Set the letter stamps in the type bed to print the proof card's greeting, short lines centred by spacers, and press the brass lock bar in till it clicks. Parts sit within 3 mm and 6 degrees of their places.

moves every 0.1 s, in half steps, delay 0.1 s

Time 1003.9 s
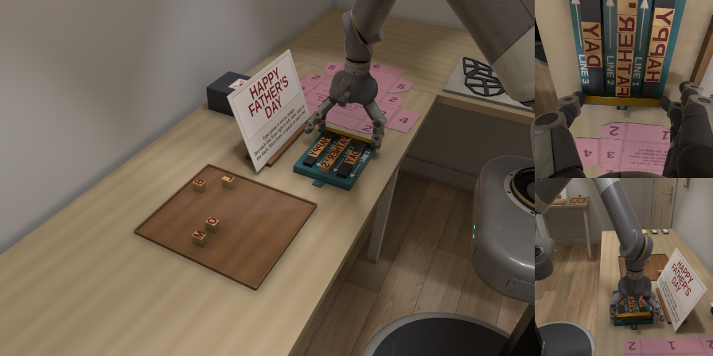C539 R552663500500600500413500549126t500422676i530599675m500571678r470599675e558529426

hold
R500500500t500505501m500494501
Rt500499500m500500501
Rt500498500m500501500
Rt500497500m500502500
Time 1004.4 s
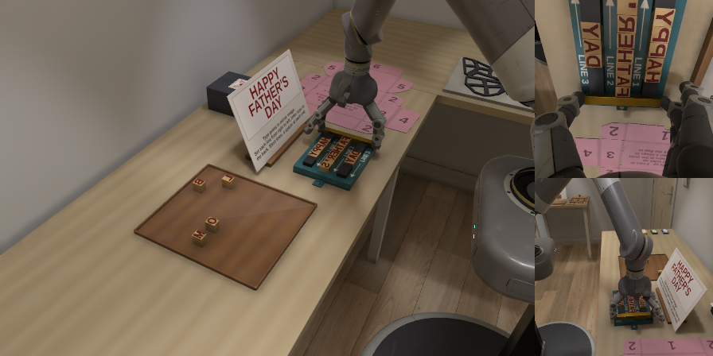C539 R552663500500600500413500549128t500422675i530599675m500573678r470599675e558529426

Rt500496500m500503500
Rt500495500i500507496m500507500r500507496
Rt500498501i500514491r500515491
Ri500515491r500515490
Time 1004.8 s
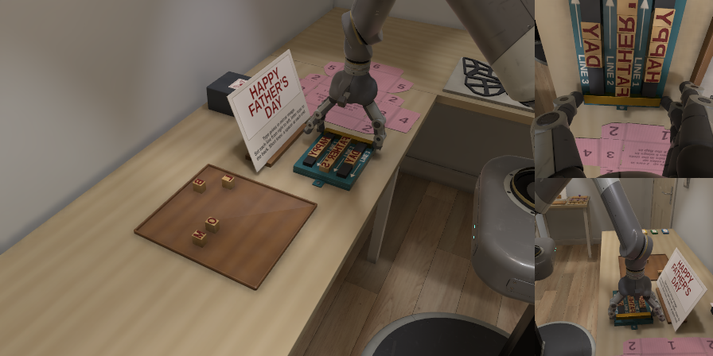C539 R552663500500600500413500549139t500416675i530602673m500578678r470603673e558529426

R500496500i500514490r500512491
R500492500t500501500i500512490r500506495
R500486500i500509492r500507494
R500480500i500507494
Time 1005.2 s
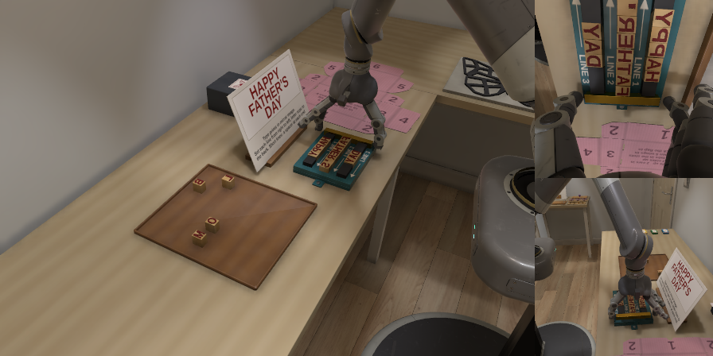C539 R552662500500600500413500549141t500417676i530619661m500580678r470613667e558528425

R500478500t500506500m500492500r500511491
R502482501t500511500m500489500
R500492500499500497500t500511500m500489500
Rt500508500m500489500
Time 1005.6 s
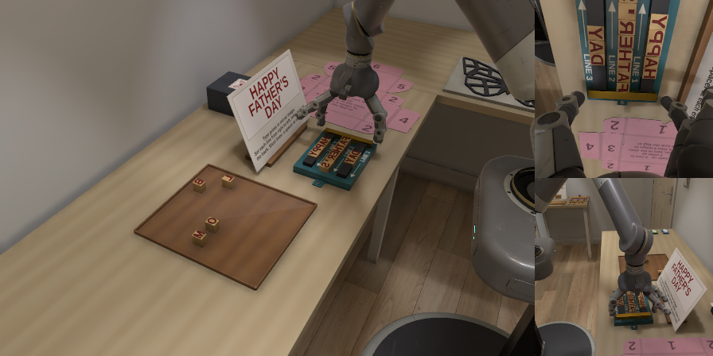C539 R552658500500600500413500549125t500424676i530625657m500572678r470622659e559527423

Rt500505500m500489500
Rt500505500m500489500
R502502501t500506500m500489500
Rt500508500m500496500
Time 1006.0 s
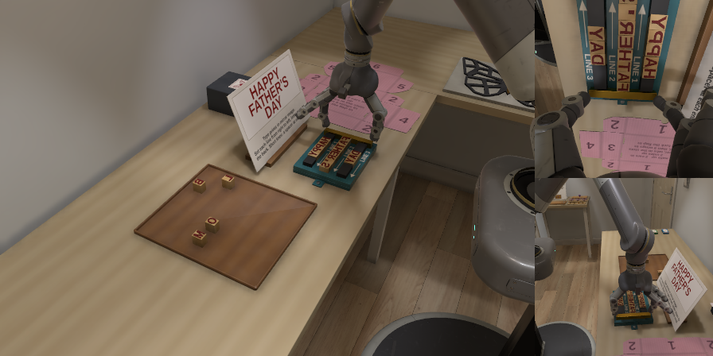C539 R552658500501600500413501549105t500431677i530625657m500559678r470624657e559527424

R500500500t500509500m500496500
Rt500509500
Rt500498500m500499500
Rt500508500i500497503m500481498r500498501
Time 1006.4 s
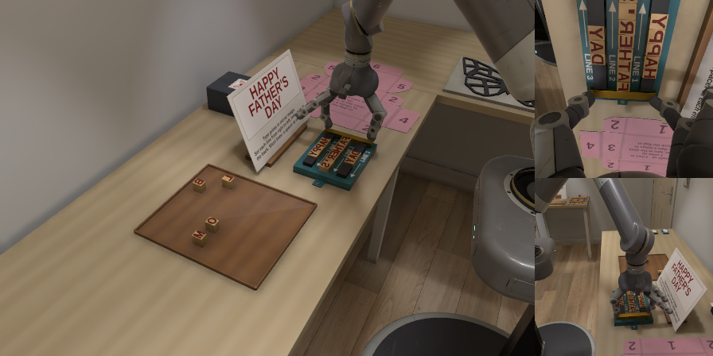C539 R552658500501600499413501549091t500440677i530625657m500554678r470624657e559527424

Rt500501499i500500501m500499500r500500499
Rt500504499r500501499
Rt500503499i500501499
R500502500
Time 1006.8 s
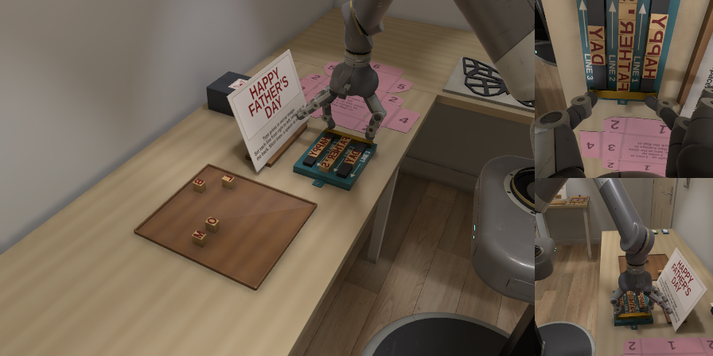C539 R552658500501600499413501549085t500442676i530624658m500551678r470625657e559527424

R500508500t500502500
R500512500i500502498
R500512500
R501512498
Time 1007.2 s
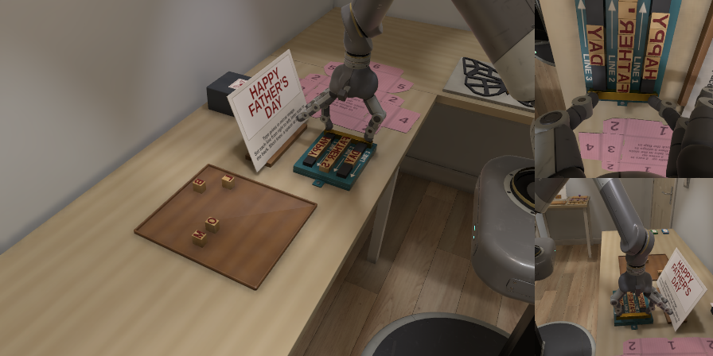C539 R552659500501600499413501549085t500444676i530623659m500553678r470625657e559528424

R500518500
R500522500e486514504
R501526498
R499502502500500500500
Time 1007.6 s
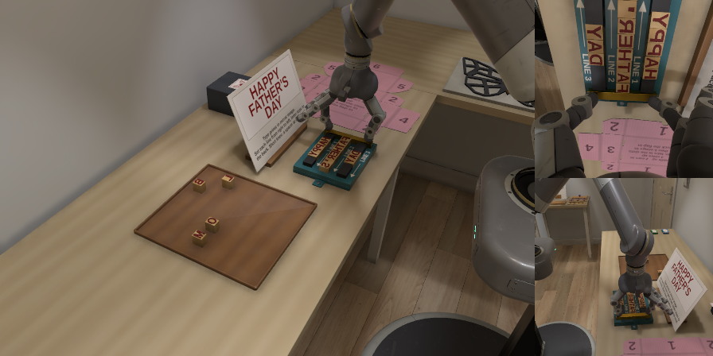C539 R552659500500600500413500549085t500443676i530623659m500552677r470625657e558528424

R500502500t500502501
R500502500499500497500m500502501
Rm500501501
hold
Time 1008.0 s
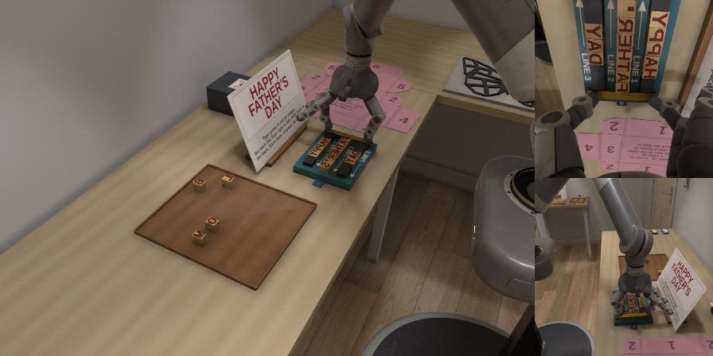C539 R552659500500600500413500549086t500445676i530623659m500554678r470625657e558528424

hold
R501488496t500499499
R499468497
R498442499
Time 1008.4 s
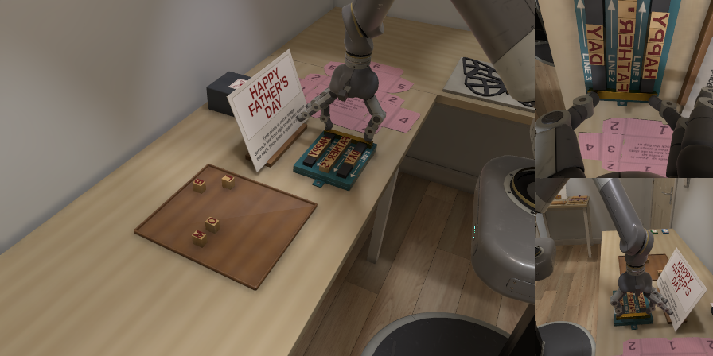C539 R552658500500600500413500549086t500445676i530623659m500554679r470625657e559527423

R499422497m500500499
R498414487
R498414474
R497428455
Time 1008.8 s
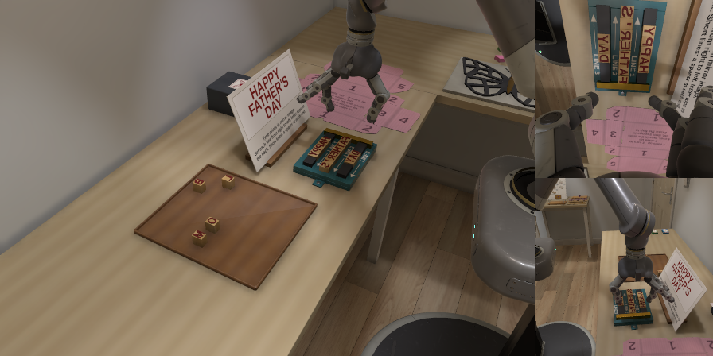C539 R552640498500600500413500549086t500444675i530623659m500554678r470625657e568517414

R495446442e542466446
R493470441
R494490448
R498498468
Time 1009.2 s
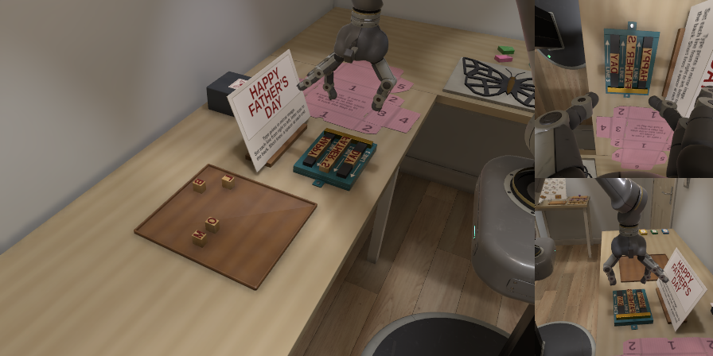C539 R551630488500600500413500549086t500444675i530623659m500554678r470625657e576512406

R499500485
hold
R499500497
hold
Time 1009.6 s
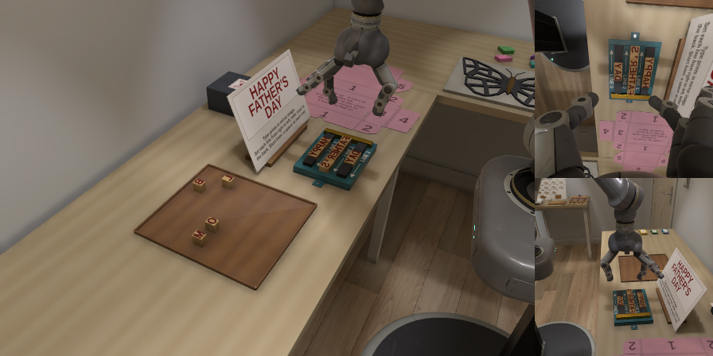C539 R550630483501600500413501549086t500444675i530623659m500554678r470625657e578510403

R500500500
hold
hold
hold
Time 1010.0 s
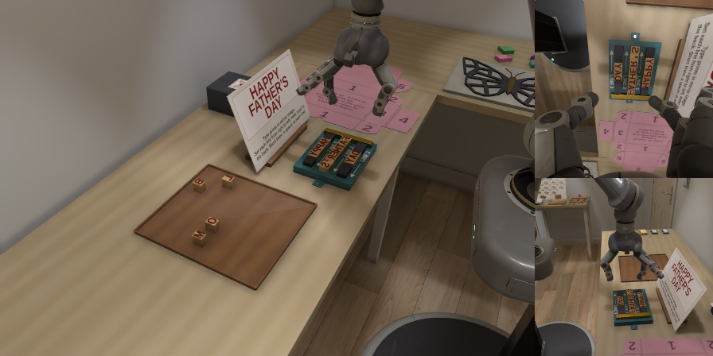C539 R550630483501600500413501549086t500444675i530623659m500554678r470625657e578510403

hold
hold
hold
hold
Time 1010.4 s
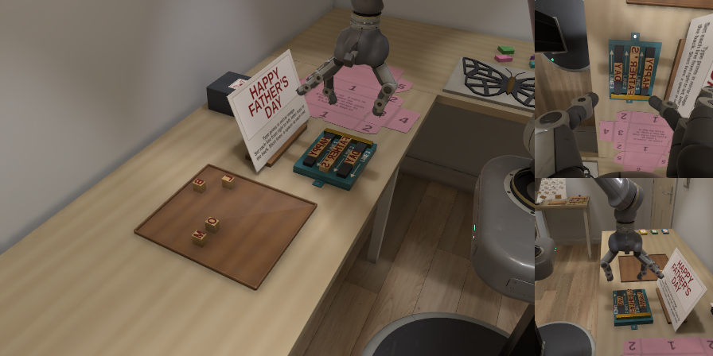C539 R550630483501600500413501549086t500444675i530623659m500554678r470625657e578510403

done
